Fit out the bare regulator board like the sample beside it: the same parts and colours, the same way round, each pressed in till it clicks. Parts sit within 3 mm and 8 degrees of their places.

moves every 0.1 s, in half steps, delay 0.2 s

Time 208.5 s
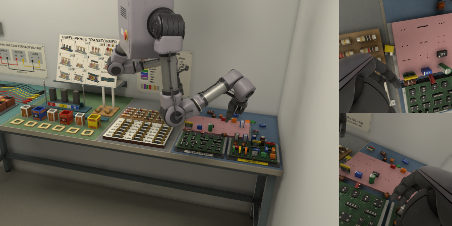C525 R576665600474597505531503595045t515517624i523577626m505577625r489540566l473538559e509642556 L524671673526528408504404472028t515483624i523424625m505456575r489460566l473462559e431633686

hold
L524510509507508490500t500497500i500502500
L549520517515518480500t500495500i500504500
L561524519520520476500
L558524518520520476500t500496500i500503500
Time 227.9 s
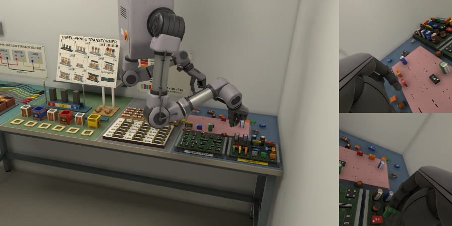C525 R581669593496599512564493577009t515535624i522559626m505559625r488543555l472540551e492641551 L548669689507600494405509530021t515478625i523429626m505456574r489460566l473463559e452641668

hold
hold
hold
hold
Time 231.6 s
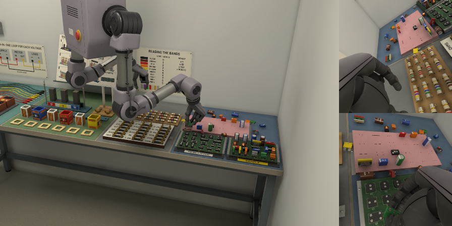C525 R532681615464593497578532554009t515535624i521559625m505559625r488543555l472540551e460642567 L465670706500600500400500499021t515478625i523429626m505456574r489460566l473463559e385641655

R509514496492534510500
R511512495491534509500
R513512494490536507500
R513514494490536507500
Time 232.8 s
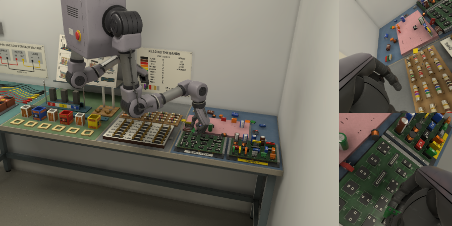C525 R538689612452586515583550477009t515535624i521559625m505559625r488543555l472540551e467642575 L465670706500600500400500499021t515478625i523429626m505456574r489460566l473463559e385641655

hold
hold
R505502498496514500500
R510506493491530500500
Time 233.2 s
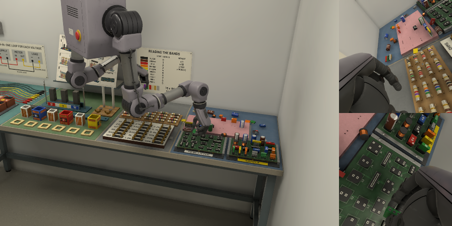C525 R540690611453587516581550468009t515535624i521559625m505559625r488543555l472540551e468642576 L465670706500600500400500499021t515478625i523429626m505456574r489460566l473463559e385641655

R513506494488536499500
R512506492488536499500
R512506492488534497500
R514506492488534497500
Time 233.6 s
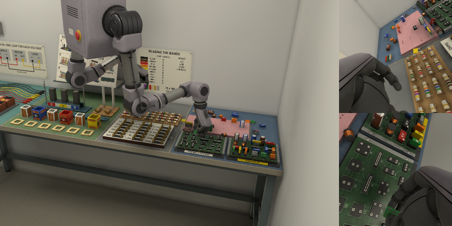C525 R541691610457588520574547451009t515535624i521559625m505559625r488543555l472540551e470642578 L465670706500600500400500499021t515478625i523429626m505456574r489460566l473463559e385641655

R514504492487534495500
R513502490486534493500
R511502491488534492500
R514502492488536492500
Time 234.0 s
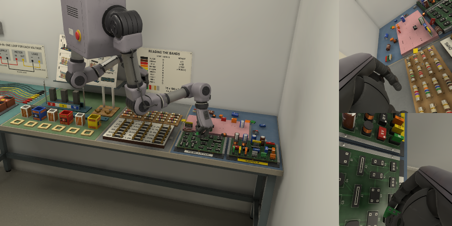C525 R545692608464591522559540430009t515535624i521559625m505559625r488543555l472540551e472641581 L465670706500600500400500499021t515478625i523429626m505456574r489460566l473463559e385641655

R514500492487534490500
R513498490487534490500
R510498489487532490500
R513496490486532489500
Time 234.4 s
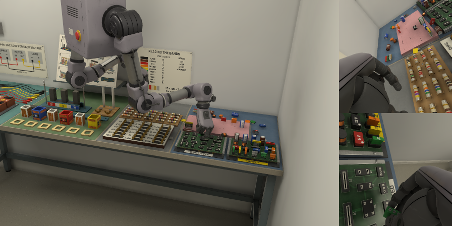C525 R548692606476595521541529414009t515535624i521559625m505559625r488543555l472540551e475640584 L465670706500600500400500499021t515478625i523429626m505456574r489460566l473463559e385641655

R513496490485532487500
R511496491485532487500
R511494491485530485500
R511492491486530484500
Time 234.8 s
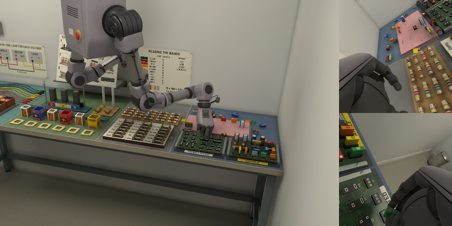C525 R551692604488598515520518404009t515535624i521559625m505559625r488543555l472540551e477639586 L465670706500600500400500499021t515478625i523429626m505456574r489460566l473463559e385641655

R511490491486530484500
R511488491486530482500
R511488491485528481500
R508492490486526482500
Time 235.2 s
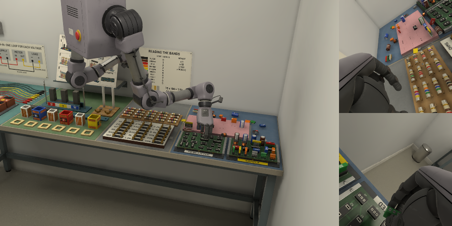C525 R554690601502600506498506400009t515535624i521559625m505559625r488543555l472540551e480638589 L465670706500600500400500499021t515478625i523429626m505456574r489460566l473463559e385641655

R507512492486524484500
R506536495490518487500
R503554497494510492500
R501556497
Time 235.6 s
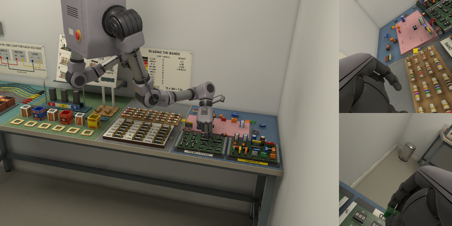C525 R556690599515599493479497402009t515535624i521559625m505559625r488543555l472540551e482637592 L465670706500600500400500499021t515478625i523429626m505456574r489460566l473463559e385641655

R499536498
hold
hold
hold
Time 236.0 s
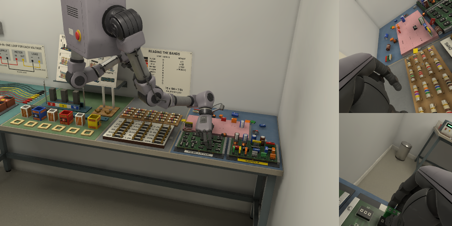C525 R557700598518598489474494404009t515535624i521559625m505559625r488543555l472540551e484636593 L465670706500600500400500499021t515478625i523429626m505456574r489460566l473463559e385641655

R501508502
R500514504
hold
R502502504
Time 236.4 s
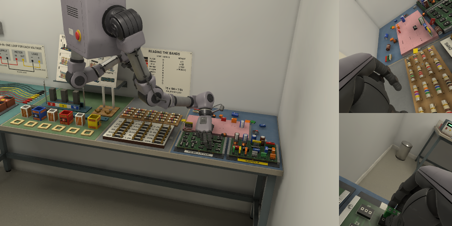C525 R557701598518598490474495404009t515535624i521559625m505559625r488543555l472540551e484636593 L465670706500600500400500499021t515478625i523429626m505456574r489460566l473463559e385641655

hold
R500500500
Rt508541477i498473486m500478488
R499504498t508542476i498472486
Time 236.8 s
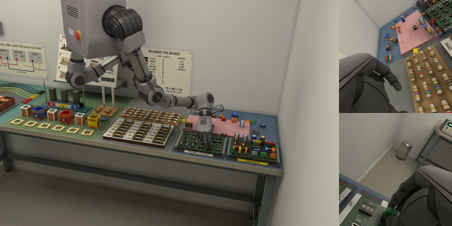C525 R557702599518598490474495404009t515535624i521559625m505559625r488543555l472540551e485635594 L465670706500600500400500499021t515478625i523429626m505456574r489460566l473463559e385641655

R500508500
R500510500
R496510500
R494514501
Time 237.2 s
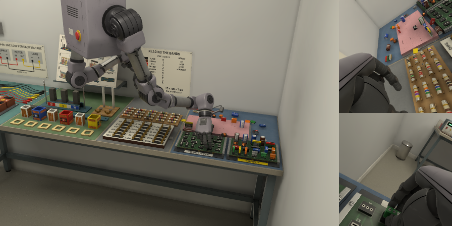C525 R557703599518598490474495404009t515535624i521559625m505559625r488543555l472540551e485635594 L465670706500600500400500499021t515478625i523429626m505456574r489460566l473463559e385641655

R491518500
R491522500
R489524500
R487524499
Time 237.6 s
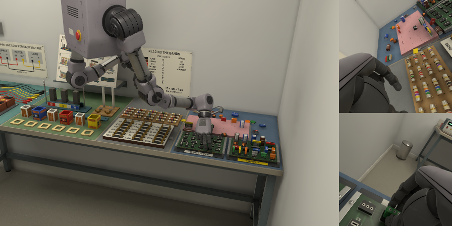C525 R557704599519598490474495403009t515535624i521559625m505559625r488543555l472540551e485635594 L465670706500600500400500499021t515478625i523429626m505456574r489460566l473463559e385641655

R484526498
R484528498t507544474i498475488m500477487
hold
hold
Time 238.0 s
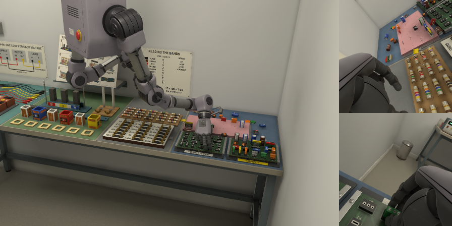C525 R557705599520597490474495403009t515535624i521559625m505559625r488543555l472540551e484635594 L466670706500600500400500499021t515478625i523429626m505456574r489460566l473463559e385641655

R487520499
R491514500
R496508500
R500502500t505535483i498481492m500482491
R500502500t502513496i499493498m500494497
Rt501500500i500501500m500500499
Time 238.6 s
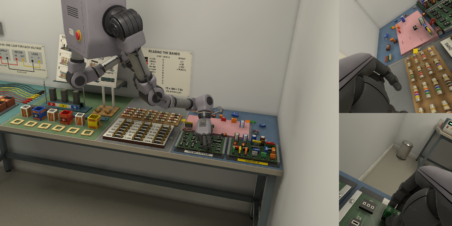C525 R557705599519598490474495403009t514535624i521559625m505559625r488543555l472540551e485635594 L465670706500600500400500499021t515478625i523429626m505456574r489460566l473463559e385641655

Rt500499500m500500499
Rm500500499
R500502500t500500499i500500499m500501500
Rt500498499i500503499m500502500
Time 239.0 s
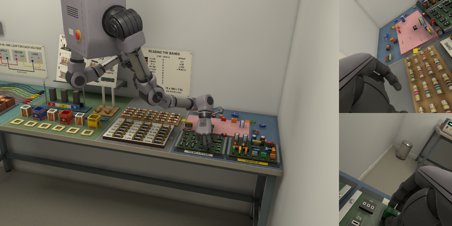C525 R557705599518598490474495404013t514533624i522561626m505561625r488543555l472540551e486635594 L465670706500600500400500499021t515478625i523429626m505456574r489460566l473463559e385641655

Rt501494500i501507500m500506500r500499503l500499502
Rt501493500i501507500m500507500r500497506l501498505
Rt500496500i500504500m500504500r500497507l501498506
R500498500t500499500r500499506l500499505
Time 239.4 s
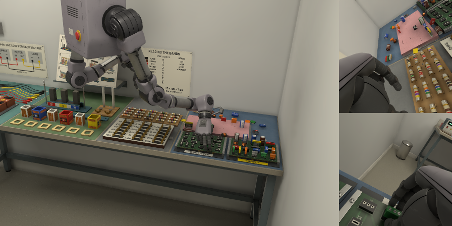C525 R557705599518598490474495404019t515530624i522564625m505564625r488543556l472540551e486635594 L465670706500600500400500499021t515478625i523429626m505456574r489460566l473463559e385641655

R500492500i500499500m500499500r500500505l500500504
R500484500l500500502
R500472500
R500458500
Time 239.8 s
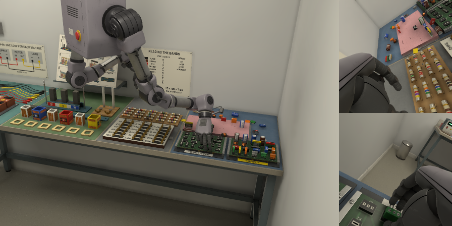C525 R557703599518598490474495403026t515526624i522568625m505567625r489540565l473538559e485635594 L465670706500600500400500499021t515478625i523429626m505456574r489460566l473463559e385641655

R500442500
R500432500
R500428500
R500432500
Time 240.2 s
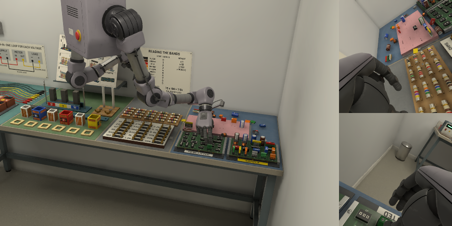C525 R557693599518598490474495403026t515526624i522567625m505567625r489540566l473538559e483636593 L465670706500600500400500499021t515478625i523429626m505456574r489460566l473463559e385641655

R500456500
R500486500
hold
hold
